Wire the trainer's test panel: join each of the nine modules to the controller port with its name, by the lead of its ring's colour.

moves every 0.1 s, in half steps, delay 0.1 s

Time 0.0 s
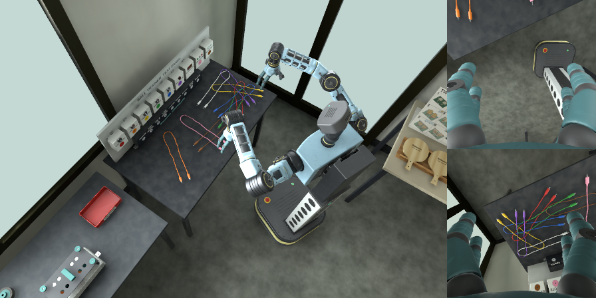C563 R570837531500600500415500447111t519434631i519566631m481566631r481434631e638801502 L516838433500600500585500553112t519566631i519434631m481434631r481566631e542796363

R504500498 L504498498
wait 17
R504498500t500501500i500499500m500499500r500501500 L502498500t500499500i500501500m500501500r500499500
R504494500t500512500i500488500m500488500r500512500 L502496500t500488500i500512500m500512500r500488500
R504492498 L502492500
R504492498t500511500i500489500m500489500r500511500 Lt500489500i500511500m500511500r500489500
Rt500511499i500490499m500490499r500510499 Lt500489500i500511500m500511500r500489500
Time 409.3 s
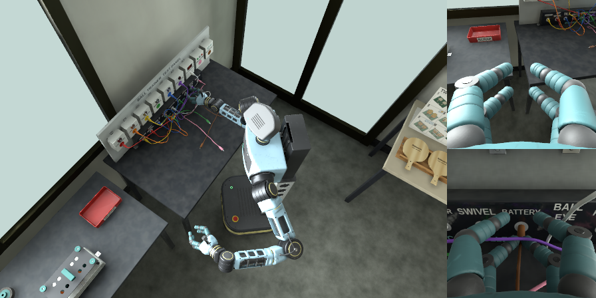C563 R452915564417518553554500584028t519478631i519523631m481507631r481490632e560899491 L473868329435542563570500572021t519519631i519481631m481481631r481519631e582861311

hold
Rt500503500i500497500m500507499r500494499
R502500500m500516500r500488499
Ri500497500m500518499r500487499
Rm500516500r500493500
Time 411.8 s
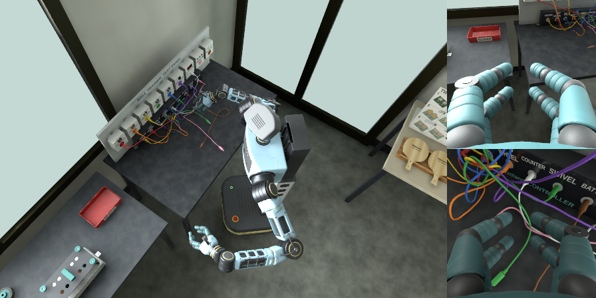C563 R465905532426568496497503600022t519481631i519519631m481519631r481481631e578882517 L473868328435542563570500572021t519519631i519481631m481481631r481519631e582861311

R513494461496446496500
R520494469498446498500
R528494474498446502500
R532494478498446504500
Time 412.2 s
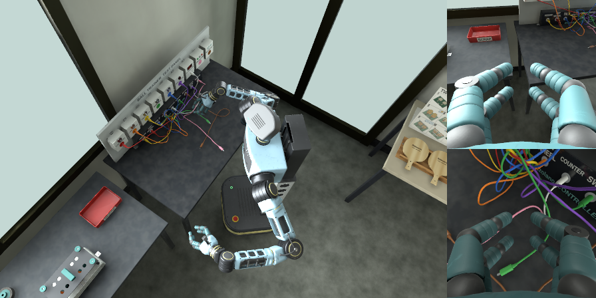C563 R466905525433570474469505595022t519481631i519519631m481519631r481481631e577877523 L473868328435542563570500572021t519519631i519481631m481481631r481519631e582861311

R533494480496446506500
R535496480496446506500
R535496482493446508500
R535496482493446510500
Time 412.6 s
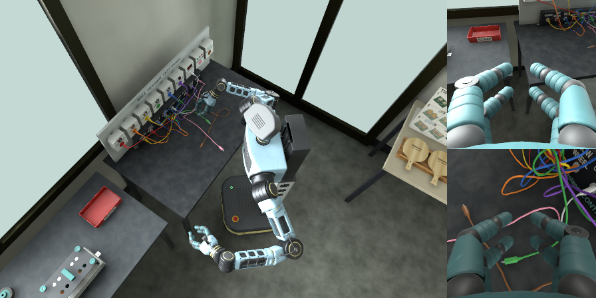C563 R471904521442568455443505582022t519481631i519519631m481519631r481481631e577875526 L473868328435542563570500572021t519519631i519481631m481481631r481519631e582861311

R535494482491448509500
R535494482489448509500
R535496484487448507500
R535496484487448507500
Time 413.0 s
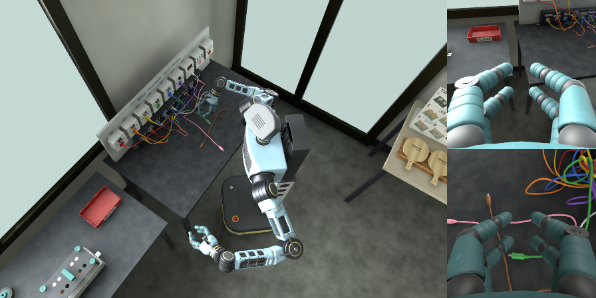C563 R477903518454563438422505563022t519481631i519519631m481519631r481481631e575875528 L473868329435542563570500572021t519519631i519481631m481481631r481519631e582861311

R535496484487448507500
R535496484485448507500
R535496484485448507500
R535498484486448505500
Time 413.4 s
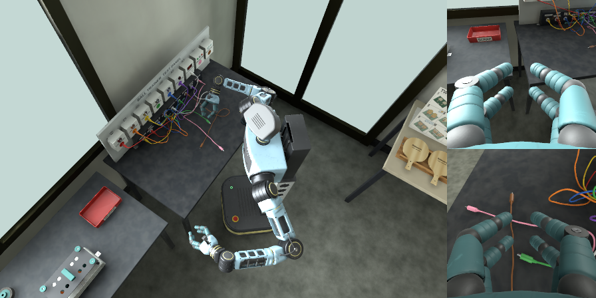C563 R483902515470557423408505539022t519481631i519519631m481519631r481481631e571875531 L473868329435542563570500572021t519519631i519481631m481481631r481519631e582861311

R535498482486448503500
R533498482484448503500
R533498482484448501500e462476535
R531498482486448501500e459464543
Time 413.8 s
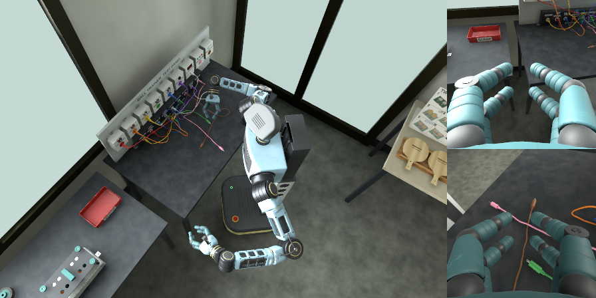C563 R489902512492550414401504512022t519481631i519519631m481519631r481481631e565874535 L473868329435542563570500572021t519519631i519481631m481481631r481519631e582861311

R530500478486448501500e457450549
R520502465486448499500e445450548
R510504449484448499500e429450547
R495506429484448499500e409452544
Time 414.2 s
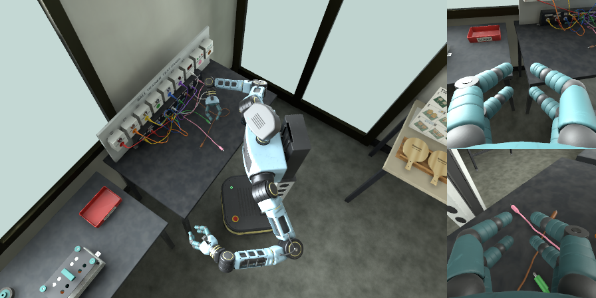C563 R494902508516543411401503484022t519481631i519519631m481519631r481481631e559868541 L473868329435542563570500572021t519519631i519481631m481481631r481519631e582861311

R486508415484450499500e392466533
R480512406486450499500e387490514
R482518405486452497500
R494526413490452497500
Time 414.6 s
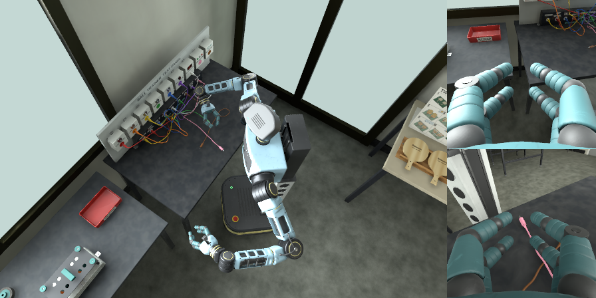C563 R493903496541535416410501457022t519481631i519519631m481519631r481481631e543862547 L473868329435542563570500572021t519519631i519481631m481481631r481519631e582861311

R505534422494452500500e422552463
R516546439498458502500e438538468
R521552453500468502500e451520479
R520544473500480502500e469508488
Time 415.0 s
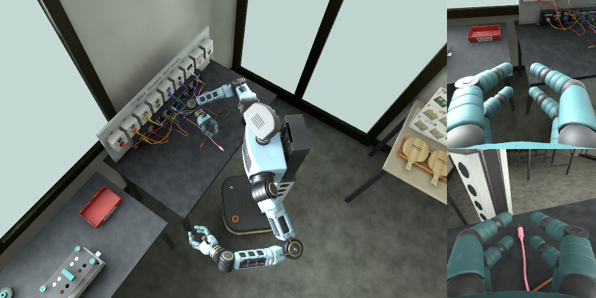C563 R493908484562530427424500435022t519481631i519519631m481519631r481481631e530870542 L473868329435542563570500572021t519519631i519481631m481481631r481519631e582861311

hold
hold
hold
hold
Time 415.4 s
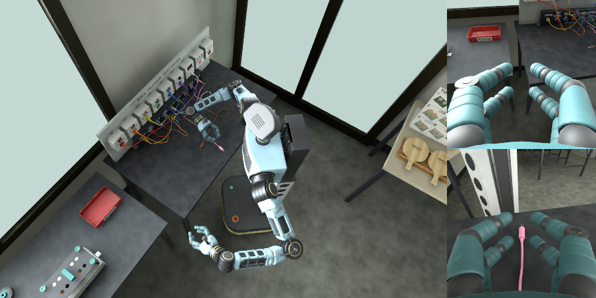C563 R495913481568530433430500429022t519481631i519519631m481519631r481481631e526871541 L473868328435542563570500572021t519519631i519481631m481481631r481519631e582861311

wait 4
R502498500
hold
hold
hold
R509514493t500503499i500496499m500496499r500504499
R517530485500502500500t500510496i500485495m500485495r500515495
R523542480t500505498i500494498m500494498r500506498
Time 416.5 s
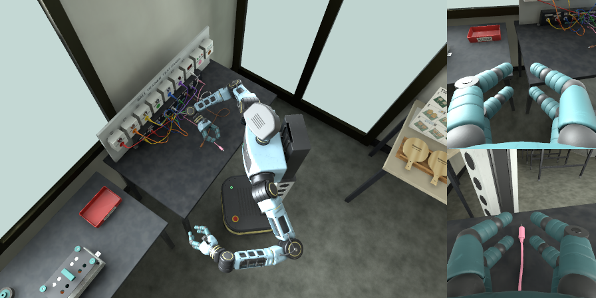C563 R496913481568531433430499429021t519481631i519519631m481519631r481481631e527871541 L473868328435542563570500572021t519519631i519481631m481481631r481519631e582861311

R526548478502502500500t500510496i500485494m500485494r500515494
R523546480502502500500t500496503i500506503m500506503r500494503
R519540483t500495503m500507503
R517534487t500493503
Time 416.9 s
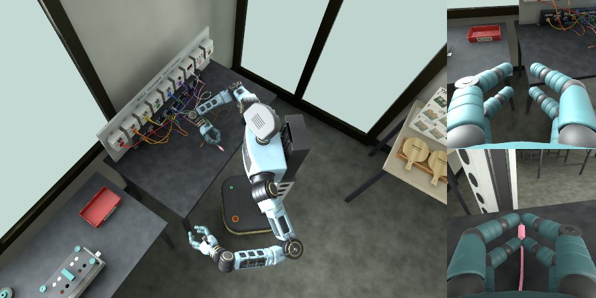C563 R499920477567531432429500430001t519490628i519507627m481508628r481493627e528874539 L473868328435542563570500572021t519519631i519481631m481481631r481519631e582861311

R513526491
R508518495
hold
hold
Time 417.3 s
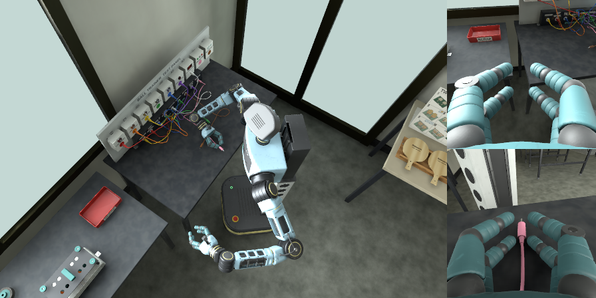C563 R501925476567531432429500430016t519483631i519516631m481516631r481484631e529876538 L473868328435542563570500572021t519519631i519481631m481481631r481519631e582861311

Rr500499500
hold
Rm500501501
R502502500t500505500i500495500m500496500r500504500
hold
Rt500505500i500495500m500495500r500505500
Rt500505500i500495500m500495500r500506500
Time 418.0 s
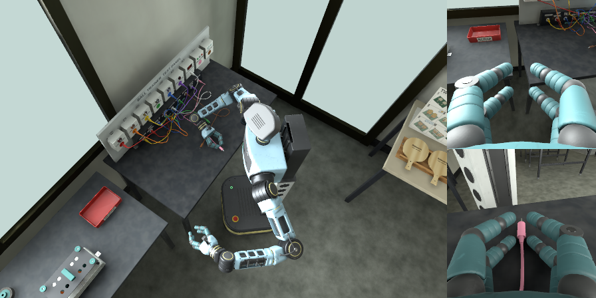C563 R501925475567531432429500430010t519487631i519513631m481515631r481484631e529876538 L473868328435542563570500572021t519519631i519481631m481481631r481519631e582861311

Rt500505500i500495500m500494500r500506500
Rt500505500i500495500m500494500r500507500
Rt500505500i500495500m500493499r500507499
Rm500493499r500508499
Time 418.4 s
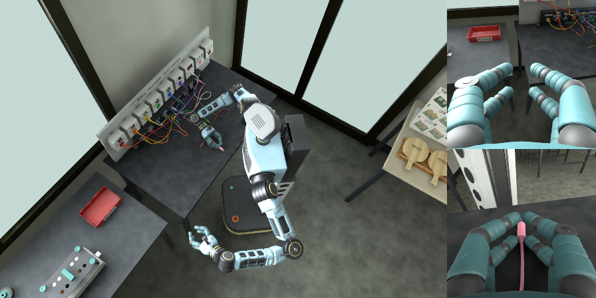C563 R501925475567531432429500430000t519492631i519508631m481511632r481488632e529876538 L473868328435542563570500572021t519519631i519481631m481481631r481519631e582861311

Rt500504498i500494497m500493497r500508496
hold
Rr500508496
Rt500507497i500489495m500489495r500514494
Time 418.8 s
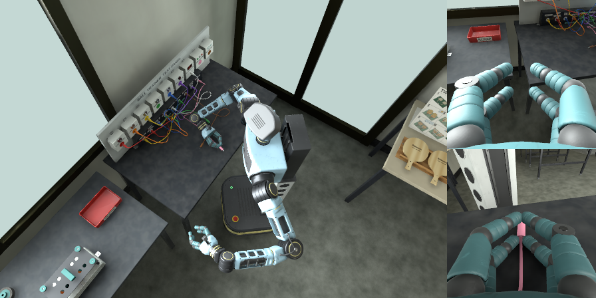C563 R501925475567531432429500430000t519494631i519507631m481508631r481489632e529876538 L473868328435542563570500572021t519519631i519481631m481481631r481519631e582861311

Rt500515492i500477487m500477487r500526486
Rt500522486i500467477m500467477r500536476
hold
Rt500521487m500468478
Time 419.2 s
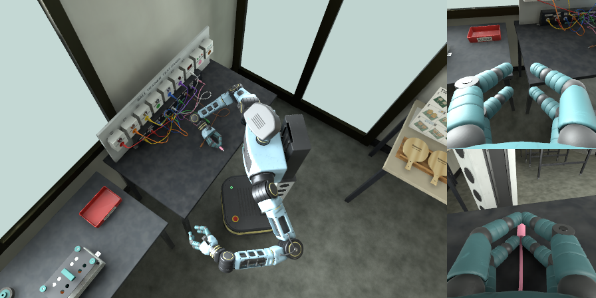C563 R501925475567531432429500430000t519496630i519505631m481507631r481491631e529876538 L473868328435542563570500572021t519519631i519481631m481481631r481519631e582861311

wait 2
Re511516489
Re522534477
Re533548464
Re535554456
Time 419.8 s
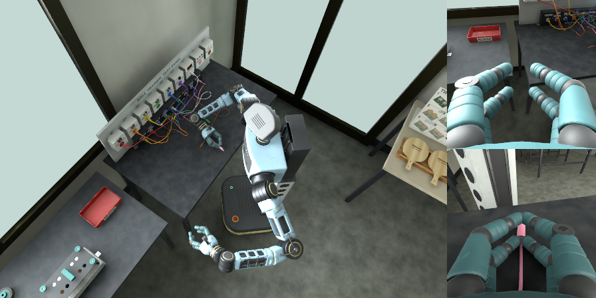C563 R501925475567531432429500430000t519496630i519505631m481507631r481491631e530877537 L473868328435542563570500572021t519519631i519481631m481481631r481519631e582861311

hold
Re518528473
hold
hold
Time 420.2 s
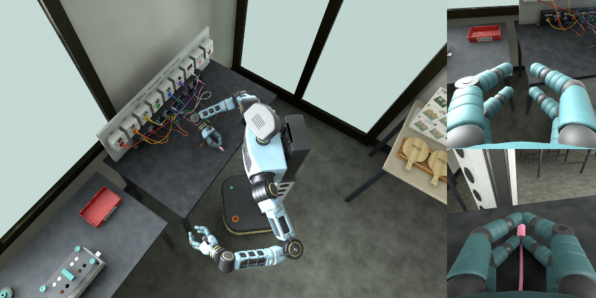C563 R501925475567531432429500430000t519496630i519505631m481507631r481491631e534884531 L473868328435542563570500572021t519519631i519481631m481481631r481519631e582861311

hold
hold
R502474502500502500500e501478522
R502446506500508500500e503450548
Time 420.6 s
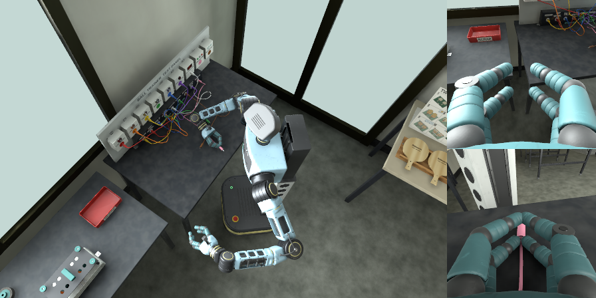C563 R501925475567531432429500430000t519496630i519505631m481507631r481491631e535885530 L473868328435542563570500572021t519519631i519481631m481481631r481519631e582861311

R501416522500520500500r500534477e519416575
R501404540498534500500
R502406560498544500500
R503418572498550500500
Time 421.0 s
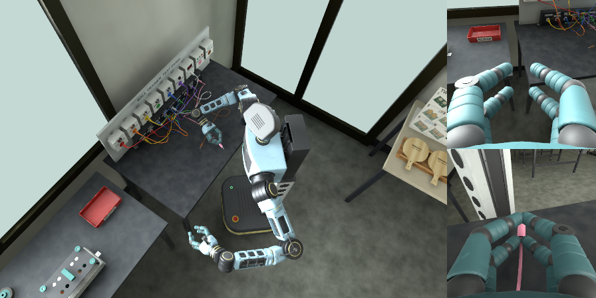C563 R501915478561532427423500436000t519496630i519505631m481507631r481491631e537875539 L473868328435542563570500572021t519519631i519481631m481481631r481519631e582861311

R503432580498552498500
R500446582498552498500e602470501
R502456584498554498500e608496479
R502462582498554500500e602504469
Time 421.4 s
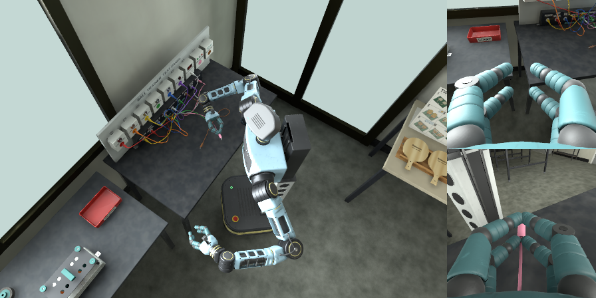C563 R500904489539531413409500459000t519496630i519505631m481507631r481491631e551863546 L473868329435542563570500572021t519519631i519481631m481481631r481519631e582861311

R504466582498554500500
R505466578498554500500e587512456
R505468577498554500500e580522447
R505470575498554498500e572524445
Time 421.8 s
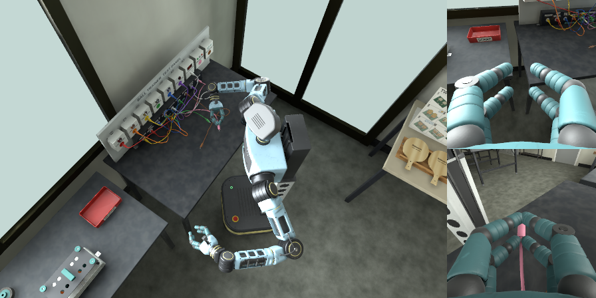C563 R500898501513530406401500486000t519496630i519505631m481507631r481491631e566864541 L473868329435542563570500572021t519519631i519481631m481481631r481519631e582861311

R505472571498554498500e564524444
R503472568498554500500e558520446
R504472566498554500500e548530441
R504472566498554500500e542528441
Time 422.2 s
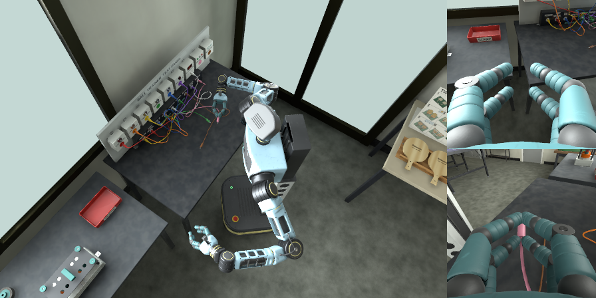C563 R500894512485530406401500515000t519496630i519505631m481507631r481491631e576868532 L473868329435542563570500572021t519519631i519481631m481481631r481519631e582861311

R504472564498554500500e536530440
R504474562498554500500e528534438
R504474562500554500500e526528442
R502474562500554500500e524522445
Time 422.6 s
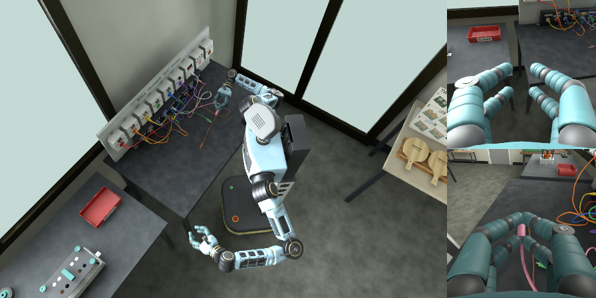C563 R499889522459529413410500543000t519496630i519505631m481507631r481491631e582872523 L473868329435542563570500572021t519519631i519481631m481481631r481519631e582861311

R502474560500554502500e516528445
R502474560498554502500e512528447
R502474560498554502500e512524449
R500474560498554502500
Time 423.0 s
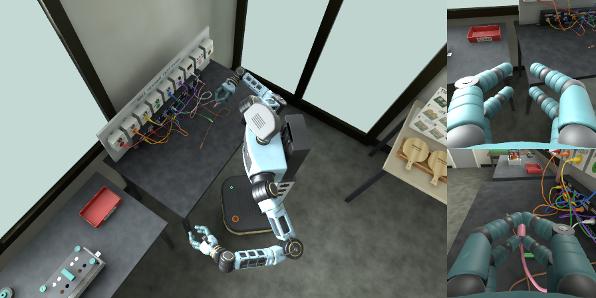C563 R499885532436529429425500567000t519496630i519505631m481507631r481491631e585876515 L473868329435542563570500572021t519519631i519481631m481481631r481519631e582861311

R500474560500554502500
R500474560500554502500
R500474562500554502500
R500474562498554502500
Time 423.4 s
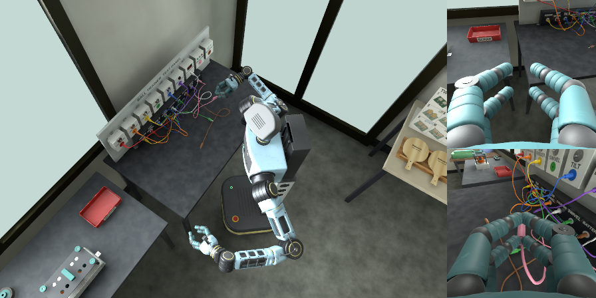C563 R499881541418528450447500585000t519496630i519505631m481507631r481491631e588878508 L473868329435542563570500572021t519519631i519481631m481481631r481519631e582861311

R500476564498554502500
R500476566500554502500
R499480568500554500500
R499482570500554502500
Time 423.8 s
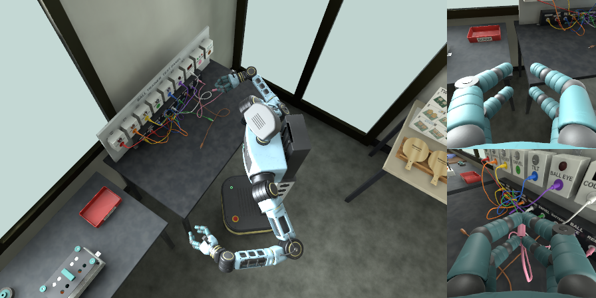C563 R498878552407527474473500596000t519496630i519505631m481507631r481491631e589878503 L473868329435542563570500572021t519519631i519481631m481481631r481519631e582861311

R497484572500554502500
R497486576500556502500
R497490578500554502500
R494494582502554502500e488516493
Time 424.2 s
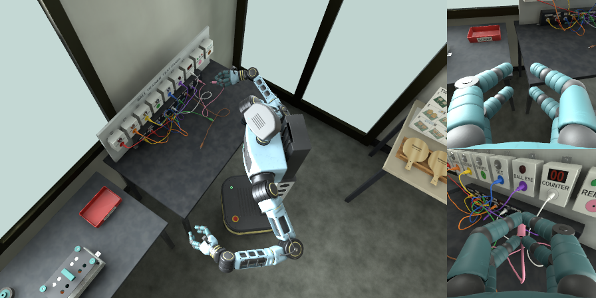C563 R498875563404527501501500600000t519496630i519505631m481507631r481491631e590879500 L473868328435542563570500572021t519519631i519481631m481481631r481519631e582861311

R490500588502554500500e482518503
R484504591500556500500
R470510592500556500500
R458516589502552502500
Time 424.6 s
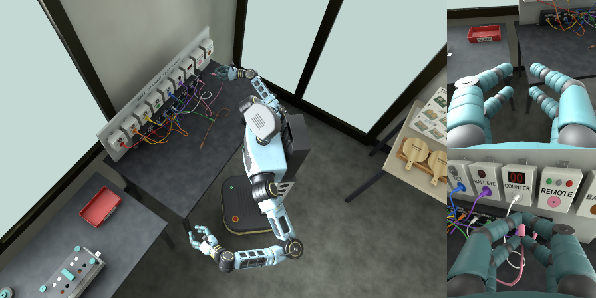C563 R497875577408527528530500596000t519496630i519505631m481507631r481491631e588881500 L473868328435542563570500572021t519519631i519481631m481481631r481519631e582861311

R447520579502544502500
R442522562502534502500
R455518541502522500500
hold
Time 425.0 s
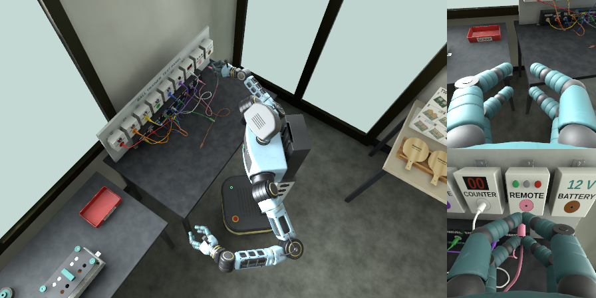C563 R490877590417526550552500585000t519496630i519505631m481507631r481491631e583883506 L473868329435542563570500572021t519519631i519481631m481481631r481519631e582861311

R487504507
hold
hold
hold
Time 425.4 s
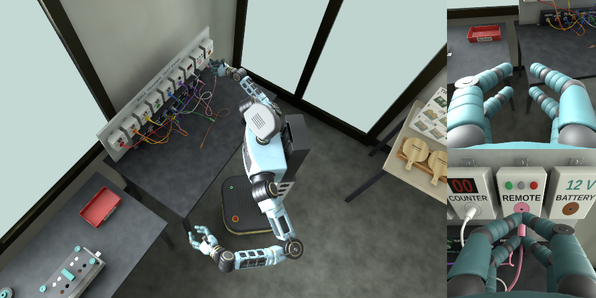C563 R487878593420525554556500583000t519496630i519505631m481507631r481491631e579885508 L473868329435542563570500572021t519519631i519481631m481481631r481519631e582861311

Rt500506496i500484491
Rt500488500i500505499m500479488r500522488
hold
Rt500487501
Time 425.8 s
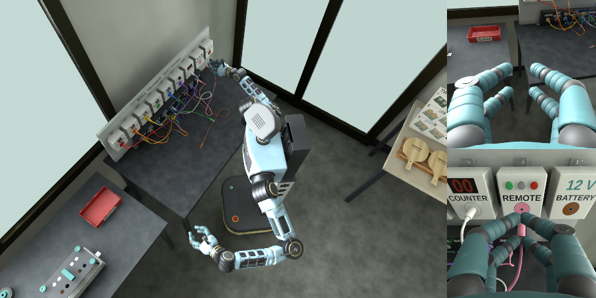C563 R487878593420526555556500583000t519490630i519506630m481507631r481491631e579885508 L473868329435542563570500572021t519519631i519481631m481481631r481519631e582861311

Rt500490501i500508501
Ri500508501
Ri500509501m500486493r500515493
hold
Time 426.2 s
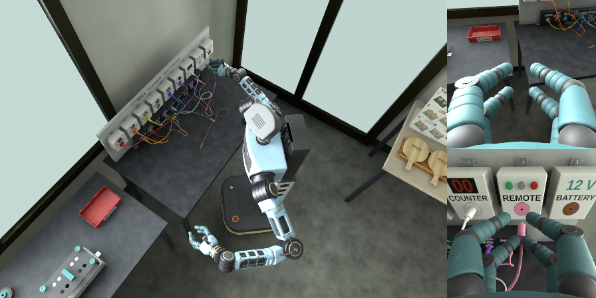C563 R487878593420526555556500583020t519478631i519515631m481507631r481491631e579885508 L473868329435542563570500572021t519519631i519481631m481481631r481519631e582861311

hold
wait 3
R500502502
hold
R498502500
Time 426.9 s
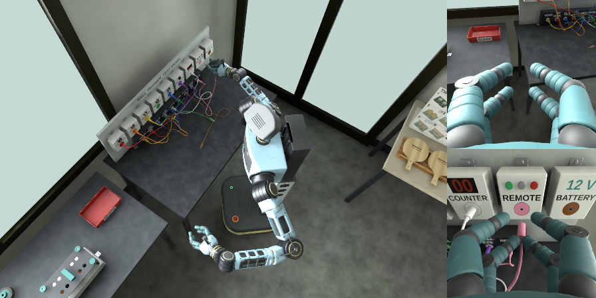C563 R487879593420526555556500583025t519478631i519519631m481508631r481491631e579885508 L473868329435542563570500572021t519519631i519481631m481481631r481519631e582861311

hold
hold
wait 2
R491500509498498498500
R481500517496496496500
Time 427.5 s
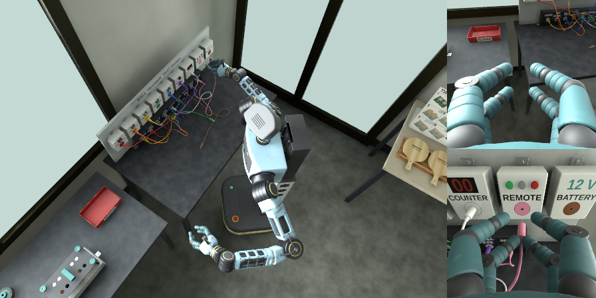C563 R487879593420526555556500583025t519478631i519519631m481508631r481491631e579886508 L473868329435542563570500572021t519519631i519481631m481481631r481519631e582861311

R472500524496494496500
R470500526496494496500
R474502522
R479500517
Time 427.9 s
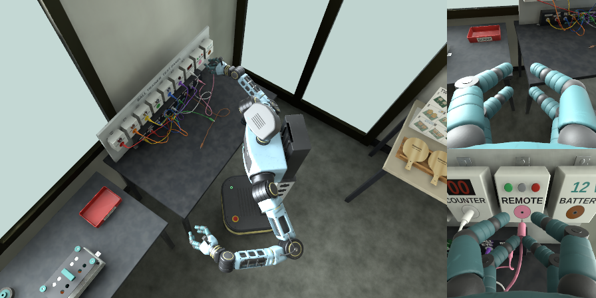C563 R483879596419528552554500584025t519478631i519519631m481508631r481491631e577885513 L473868329435542563570500572021t519519631i519481631m481481631r481519631e582861311

R483500513
R487498509
R489500507
R491500507
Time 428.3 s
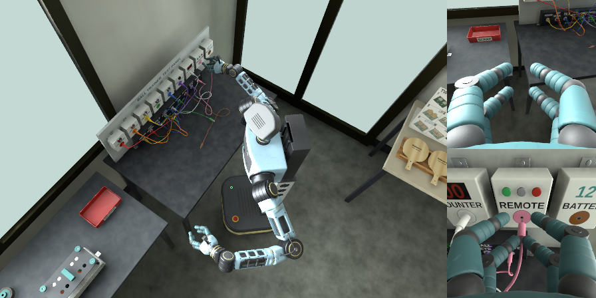C563 R480879598419529551553500585025t519478631i519519631m481508631r481491631e575884516 L473868329435542563570500572021t519519631i519481631m481481631r481519631e582861311

R491500507
R492500505
R494500504
hold
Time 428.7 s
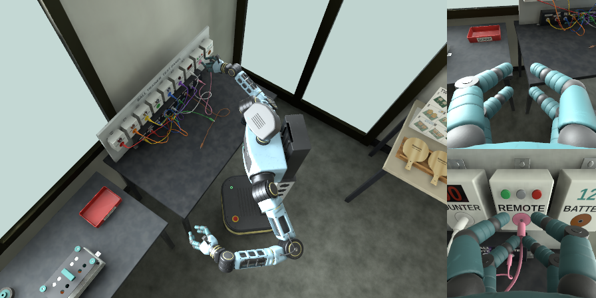C563 R479879599419529551554500584025t519478631i519519631m481508631r481491631e573884517 L473868329435542563570500572021t519519631i519481631m481481631r481519631e582861311

hold
R494500506
R487500509
R483502511
R481504513
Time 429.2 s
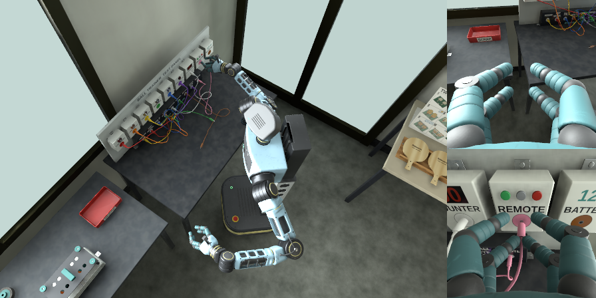C563 R478879599419529551554500584025t519478631i519519631m481508631r481491631e573884518 L473868328435542563570500572021t519519631i519481631m481481631r481519631e582861311

R481504513
R479504515
R475506516
R475506516
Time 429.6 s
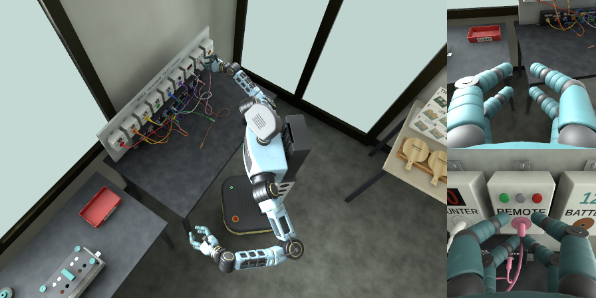C563 R477879600419529551554500584025t519478631i519519631m481508631r481491631e571884520 L474868328435542563570500572021t519519631i519481631m481481631r481519631e582861311

R479506515
R481506513
R494502506i500503500
R506498496m500492496
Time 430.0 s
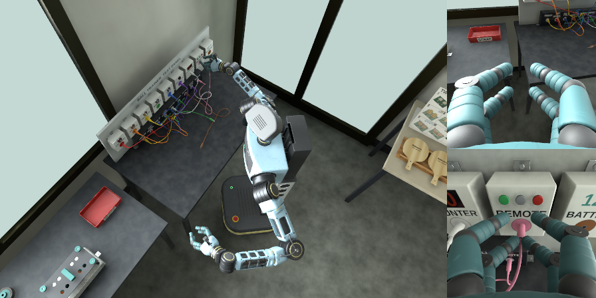C563 R476879601419530551554500584025t519478631i519519631m481507630r481490631e570884521 L474868328435542563570500572021t519519631i519481631m481481631r481519631e582861311

R508498495
hold
Rm500489496
Rr500514494
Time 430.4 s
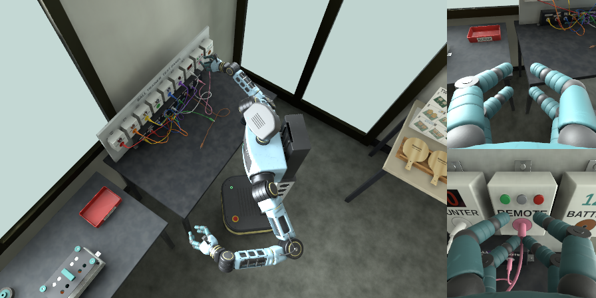C563 R476879600419529551553500585028t519478631i519522631m481509630r481491631e571884519 L473868329435542563570500572021t519519631i519481631m481481631r481519631e582861311

hold
hold
Rt500503500i500497500m500507499r500496499
Rm500514500r500487499
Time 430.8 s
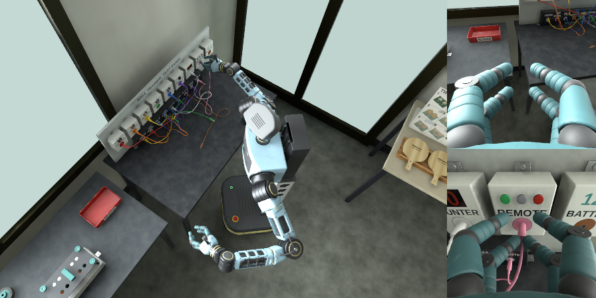C563 R476879600419529551554500584028t519478631i519522631m481509631r481491631e571884519 L473868329435542563570500572021t519519631i519481631m481481631r481519631e582861311

R506498496m500515500r500485499
R521490483m500508500r500490500
R538482467500498500500m500501500r500498500
R549474435500492500500m500498500
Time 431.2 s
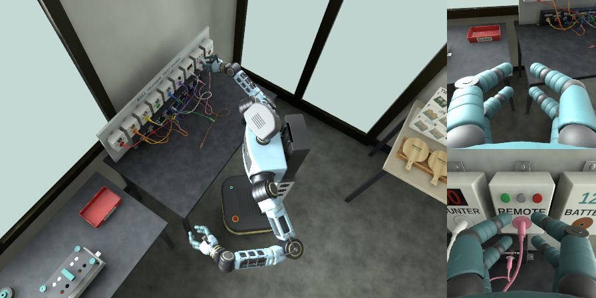C563 R478878599419529551554500584022t519481631i519520631m481522631r481478631e572884518 L473868329435542563570500572021t519519631i519481631m481481631r481519631e582861311

R551472405500482500500r500502500e570484441
R538476380500470500500
R523484367500460500500
R507490368500452500500
